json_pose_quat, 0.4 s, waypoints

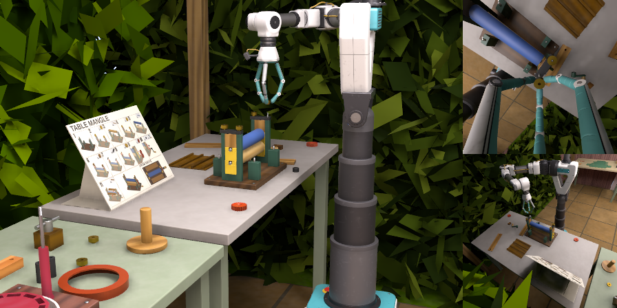R 369 -225 262, 0 1 -100, 1 -100 -1, 20, tips 0 -17 199, 14 8 199, -14 7 199. Base. Camera -250 2086 634, 31 -92 -24, -95 -31 -1
{"arm": {"position": [0.369, -0.225, 0.262], "rotation": [0.003, -1.000, -0.007, -0.001], "gripper": 0.020, "thumb": [0.000, -0.017, 0.199], "index": [0.014, 0.008, 0.199], "middle": [-0.014, 0.007, 0.199]}, "base": [0.000, 0.000, 0.000]}

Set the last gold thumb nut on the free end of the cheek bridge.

{"arm": {"position": [0.368, -0.225, 0.243], "gripper": 0.005, "thumb": [0.000, -0.009, 0.196], "index": [0.004, 0.000, 0.195], "middle": [-0.003, 0.000, 0.195]}}
